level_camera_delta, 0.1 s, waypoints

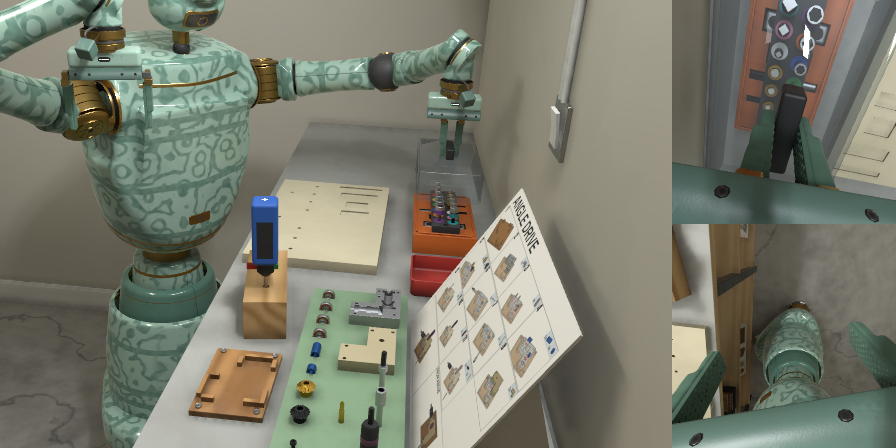R -365 319 1122, 0 100 0, -97 0 -23, 110. L 265 442 1426, 1 100 0, -99 1 11, 17. Base. Camera 631, 2 40 92, 100 -4 0

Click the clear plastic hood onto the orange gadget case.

R500501500500499500500 L499528482499500500483 B500500500
